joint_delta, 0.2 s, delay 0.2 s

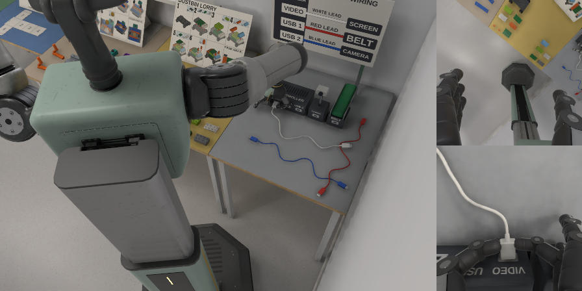R joints 60 41 -101 47 -50 3 38, 553 -442 731, 4 2 -100, 47 88 3, 15, tips 0 -19 129, 23 78 145, 0 14 130, -23 78 145. L joints 151 15 -135 82 -84 60 -135, 531 184 1387, 0 0 -100, 0 -100 0, 126, tips 0 76 145, 23 -74 147, 0 -74 147, -23 -74 147. Torso joints 844. Base. Camera -489 -248 1938, 58 4 -81, -6 -99 -10

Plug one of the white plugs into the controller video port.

R502498500496499503496501t500499500i500500500m500501501r500500500 L499499499498500501499500
